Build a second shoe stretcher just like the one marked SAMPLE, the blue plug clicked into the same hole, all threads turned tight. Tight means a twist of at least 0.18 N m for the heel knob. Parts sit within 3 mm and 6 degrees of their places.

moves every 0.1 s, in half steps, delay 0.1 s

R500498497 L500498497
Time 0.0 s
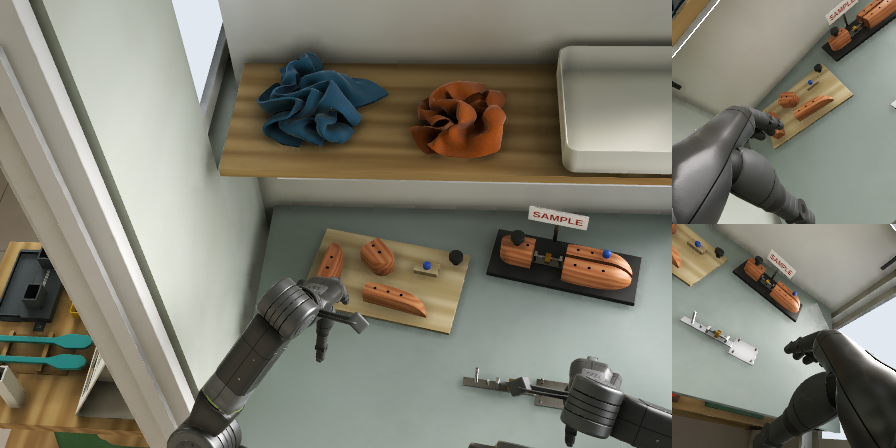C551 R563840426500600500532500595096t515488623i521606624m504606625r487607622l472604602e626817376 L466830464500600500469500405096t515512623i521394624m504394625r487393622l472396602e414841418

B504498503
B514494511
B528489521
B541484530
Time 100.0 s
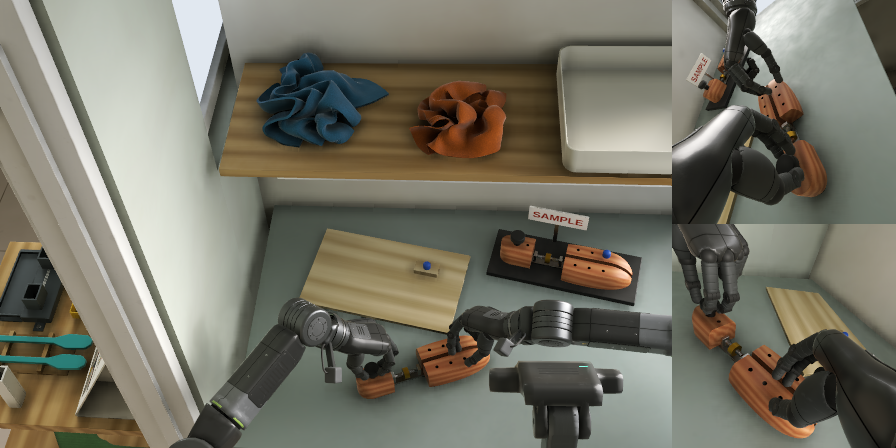C551 R525880476467594489438487577036t510516626i524567626m506567625r490540566l479539560e635839448 L481879471501600500407500462020t521471624i524438624m506433625r490459557l478459552e410846406

R528442413509504468500t504502499 L500498497501458502500t500502500i500497500m500498500
R530450406511502464500t504507499 L504488502501466502500t500501500i500499500m500500499
R530458406510500463500 L507472510
R528466420509500468500e475416476 L518466534500490500500e508478538
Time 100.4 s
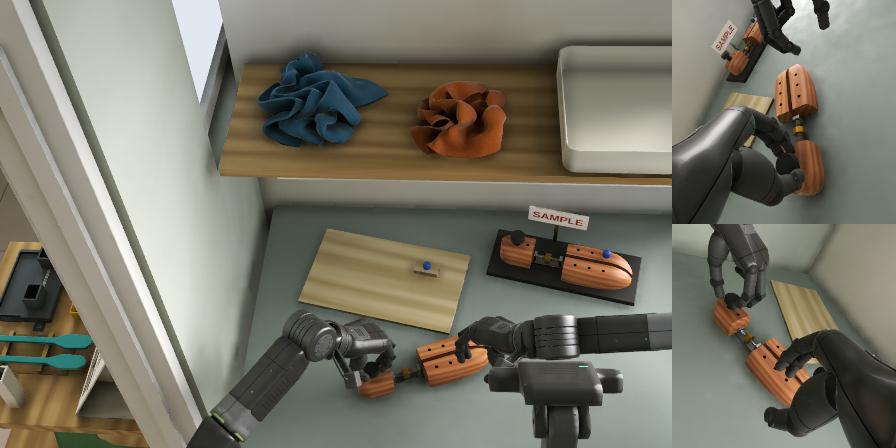C551 R531870459488599497437495578041t515518624i524574625m506574625r490540566l479539560e633823444 L482877471500600500418500443023t521472624i524436624m506432624r490459557l478459552e410846404

R521474437507500475500e476434481 L533476565500490500500t497502501i500498501m500501501r500501504l501501503e519464566
R515484459503500483500 L545490591500488500500t496502500i500497501m500500501e531456586
L549502600500486500500t496502500i500497501e539460590
R504496495 L550504605500486500500t497502500r500499504l501502503e546464590
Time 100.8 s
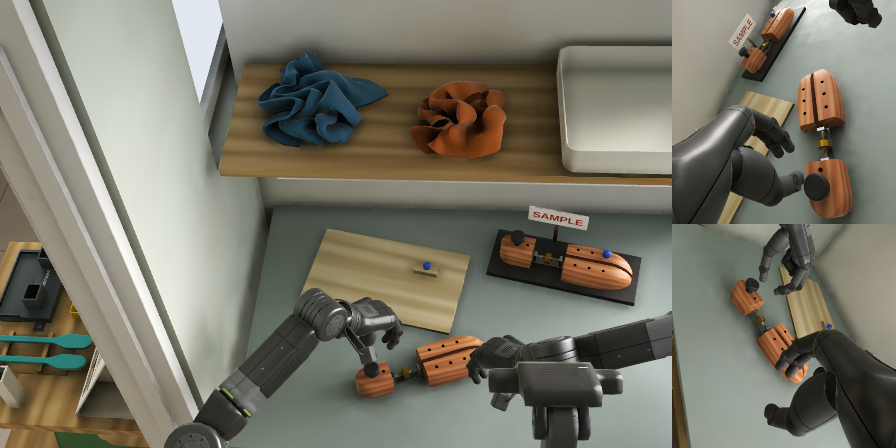C551 R534867451500600500437500578040t515519624i524574625m506574625r490540566l479539560e630813442 L487874485500600500422500438025t518473624i524434625m506432625r490460561l479460555e415838419

R500498497500500500500 L550506602501486502500i500499500r500500504e551468586
L549506603503486500500i500499500r500499503l500501503e559472583
L549506603503484500500t499500500r500500502
L550506605502484499500r500500502
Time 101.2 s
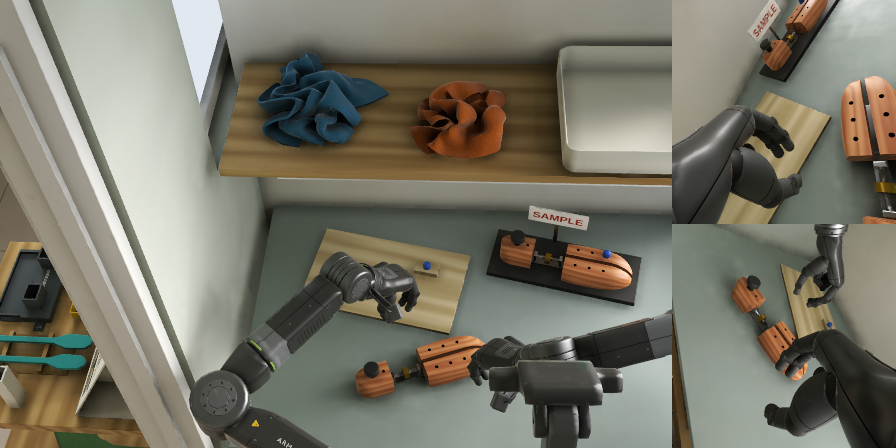C551 R534866451500600500437500578040t515519624i524574625m506574625r490540566l479539560e629813442 L498875508500600500429500429028t516475624i524432625m506432625r490459565l479462558e426832436

L551508604502484499500l500499501
L549508603503486500500
L547506602503486500500e585492569
L541506586501488502500
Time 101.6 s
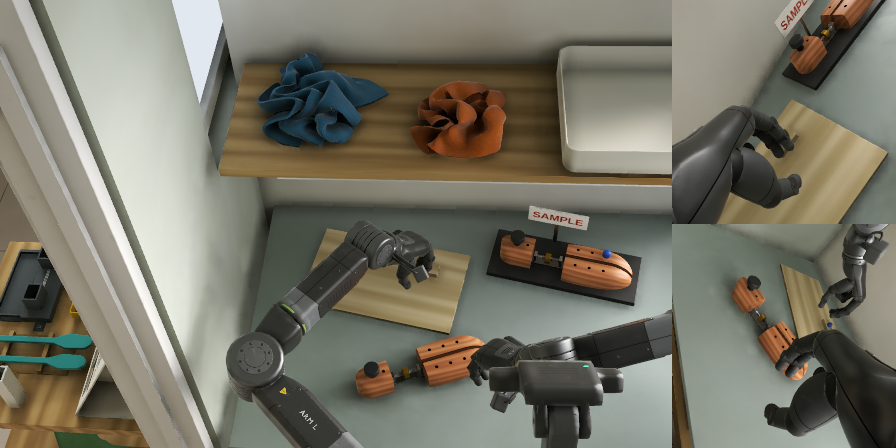C551 R534867451500600500437500578040t515519624i524574625m506574625r490540566l479539560e629813442 L507877529500600499437500423028t515475624i524432625m506432625r490460566l478461559e441831451

L533504565501490502500
L520500537503494500500
hold
L501498502
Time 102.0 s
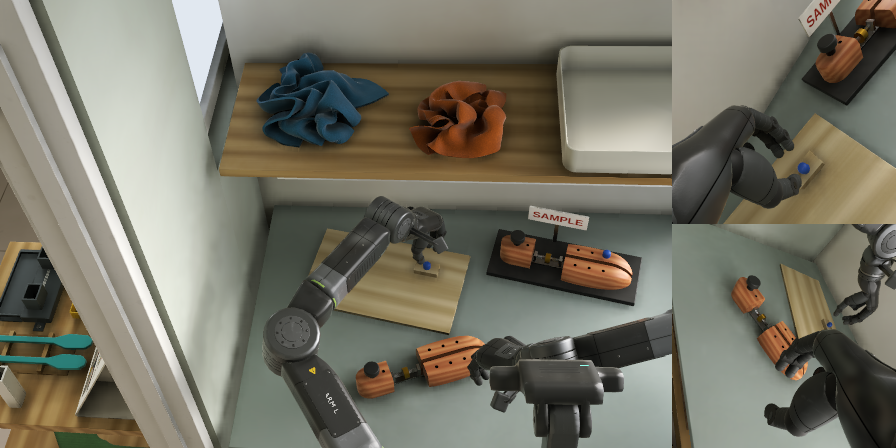C551 R535866451500600500437500578040t515519624i524574625m506574625r490540566l479539560e629813442 L512878538500600500440500420028t515475624i524432625m506432625r490460566l478461559e450831456

hold
hold
hold
hold
